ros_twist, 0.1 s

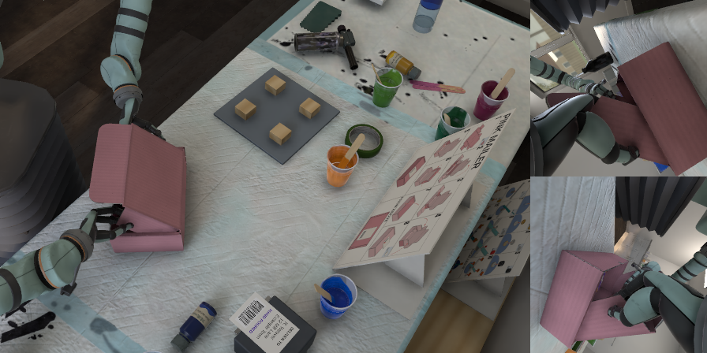R 417 -139 111, 76 48 -45, -55 83 -5, 0, tips 12 34 103, 18 44 106, 3 43 104. L 412 60 110, 86 -36 -36, 37 93 -5, 42, tips 13 -9 104, 18 -63 105, 4 -63 105. Base. Camera 740 -642 1089, -6 57 -82, 98 17 5

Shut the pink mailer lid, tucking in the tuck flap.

right_twist: {linear: {x: 0.000, y: 0.000, z: 0.000}, angular: {x: 0.00, y: 0.00, z: 0.00}}
right_gripper: {position: 0.000}
right_thumb: {thumb_x: 0.000, thumb_y: 0.000, thumb_z: 0.000}
right_index: {index_x: 0.000, index_y: 0.000, index_z: 0.000}
right_middle: {middle_x: 0.000, middle_y: 0.000, middle_z: 0.000}
left_twist: {linear: {x: 0.000, y: 0.000, z: 0.000}, angular: {x: 0.00, y: 0.00, z: 0.00}}
left_gripper: {position: 0.028}
left_thumb: {thumb_x: 0.003, thumb_y: -0.029, thumb_z: -0.004}
left_index: {index_x: 0.000, index_y: 0.031, index_z: -0.005}
left_middle: {middle_x: 0.000, middle_y: 0.018, middle_z: -0.005}
cmd_vel: {linear: {x: 0.000, y: 0.000}, angular: {z: 0.00}}
